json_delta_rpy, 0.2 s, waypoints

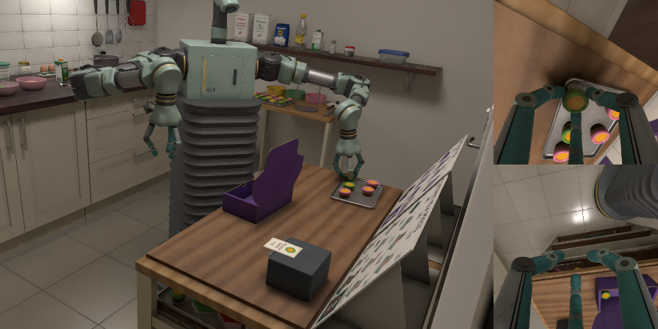R 458 -271 991, 0 0 -100, 0 100 0, 42, tips 0 -29 147, 25 14 147, -25 15 147. L 439 416 860, 8 16 -98, -9 98 15, 36, tips 0 25 146, 23 -13 145, -23 -13 146. Base. Camera 1695 -468 1454, -87 33 -37, 32 94 8

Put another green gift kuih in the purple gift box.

{"right": {"position": {"x": -0.1, "y": 0.1, "z": 0.1}, "thumb": {"thumb_x": 0.0, "thumb_y": 0.3, "thumb_z": 0.2}, "index": {"index_x": -0.4, "index_y": 0.0, "index_z": -0.1}, "middle": {"middle_x": 0.4, "middle_y": -0.4, "middle_z": 0.0}}, "left": {"position": {"x": 0.2, "y": -1.8, "z": 26.2}, "grip": 0.15, "thumb": {"thumb_x": 0.0, "thumb_y": -4.3, "thumb_z": -1.6}, "index": {"index_x": -3.9, "index_y": 2.3, "index_z": -1.1}, "middle": {"middle_x": 4.8, "middle_y": 3.8, "middle_z": -1.9}}, "base": {"forward": 0.0, "left": -0.3, "turn_left": 0.0}}
